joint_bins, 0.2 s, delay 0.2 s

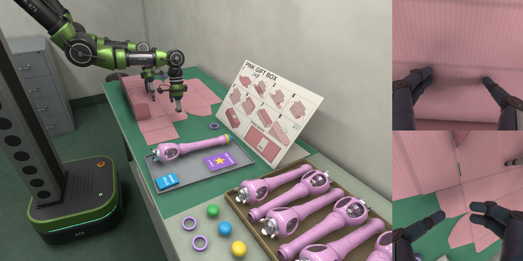R joints 0 26 58 -18 -86 -88, 616 -204 70, -1 37 -93, 2 93 37, 39, tips 0 -29 130, 12 28 130, -12 27 131. L joints -11 14 67 40 -73 95, 536 64 17, 1 1 -100, 7 -100 -1, 92, tips 0 55 145, 12 -54 146, -12 -54 146. Torso joints 689. Base. Camera 414 -1163 628, 25 77 -58, 95 -30 0

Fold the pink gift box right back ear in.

128 132 116 127 136 130 79 128 128 128 128 128 128 128 128 128 128 128 128 128 128 128 157 128 128 128 128 128 128 128 128 128 128 128 128 128
